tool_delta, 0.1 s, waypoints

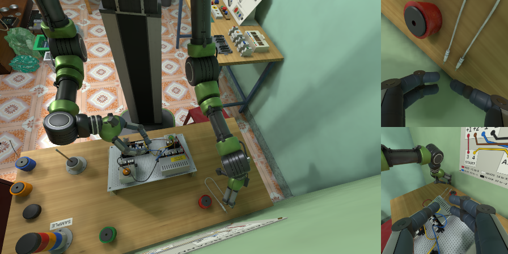R -80 555 246, 89 34 -31, -34 0 -94, 16, tips 0 -17 145, 12 16 146, -12 16 147. L 266 734 105, 4 83 -56, 63 41 66, 16, tips 0 17 130, 12 -16 130, -12 -16 131. Base. Camera 801, 12 86 51, 99 -13 0

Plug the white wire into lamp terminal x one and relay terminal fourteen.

R500500499499500500501t500499500i500500500m500500500 L506515513485503512501t500500500i500500500m500500500 B500500500
